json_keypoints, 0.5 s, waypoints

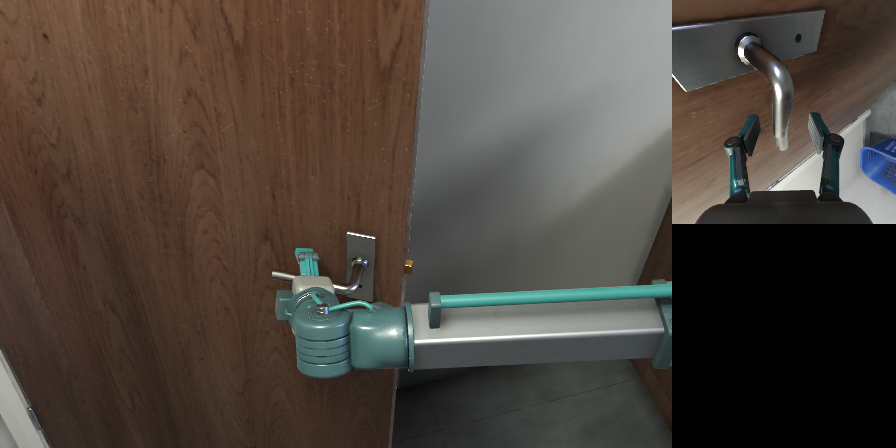R 1016 -425 1012, -7 -84 -54, 23 52 -83, 63. Camera 1182 376 2077, -17 -63 -76, -96 26 0
{"arm": {"points": [1024.9, -324.4, 1077.1, 1006.6, -446.1, 1046.0, 1025.5, -403.6, 977.9]}}

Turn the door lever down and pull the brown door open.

{"arm": {"points": [1020.6, -249.4, 1122.1, 998.5, -379.7, 1104.8, 1025.3, -319.9, 1009.1]}}
